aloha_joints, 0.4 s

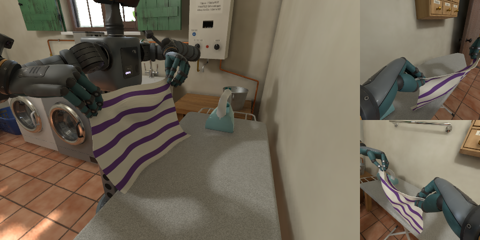R joints 121 121 -95 97 -42 78 147, 294 -402 1093, 25 57 -79, 85 26 46, 0, tips 16 40 125, 21 51 126, 7 51 126, -12 47 122, -28 49 109. L joints 87 28 -77 131 41 -58 97, 359 -131 1096, 2 -65 -76, -86 37 -35, 0, tips 16 -44 124, 22 -53 127, 4 -51 125, -12 -47 122, -27 -49 109. Torso joints 721. Camera 607 -688 1230, -32 85 -42, 93 36 1
[1.511, 0.494, -1.343, 2.288, 0.718, -1.018, 1.695, 0.00, 0.016, -0.044, 0.124, 0.022, -0.053, 0.127, 0.004, -0.051, 0.125, -0.012, -0.047, 0.122, -0.027, -0.049, 0.109, 2.109, 2.104, -1.657, 1.686, -0.740, 1.368, 2.560, 0.00, 0.016, 0.040, 0.125, 0.021, 0.051, 0.126, 0.007, 0.051, 0.126, -0.012, 0.047, 0.122, -0.028, 0.049, 0.109, 0.721]

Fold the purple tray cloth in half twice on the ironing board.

[1.621, 0.507, -1.246, 2.132, 1.113, -0.976, 1.596, 0.00, 0.020, -0.080, 0.103, 0.018, -0.027, 0.114, 0.005, -0.041, 0.120, -0.012, -0.047, 0.122, -0.027, -0.050, 0.109, 2.040, 2.038, -1.458, 1.675, -0.758, 1.481, 2.824, 0.00, 0.021, 0.079, 0.103, 0.019, 0.028, 0.114, 0.005, 0.039, 0.119, -0.012, 0.047, 0.122, -0.028, 0.050, 0.109, 0.721]
